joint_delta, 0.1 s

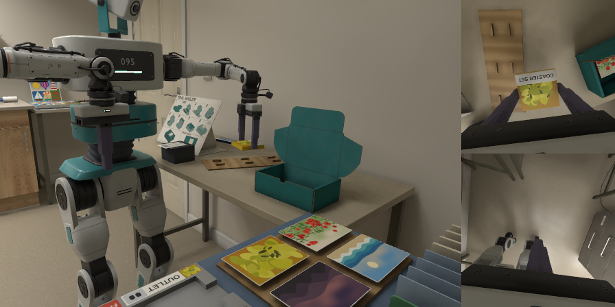R joints 91 50 -92 135 89 -89 85, 309 -170 154, 0 0 -100, 0 -100 0, 0. L joints 89 95 -95 124 86 -85 98, 313 425 127, -1 0 -100, 93 -37 -1, 100. Torso joints 394. Base. Camera 1130 -545 415, -66 70 -26, 72 69 2

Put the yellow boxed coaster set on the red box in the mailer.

R500501500500500500499500 L494400510463506502598496
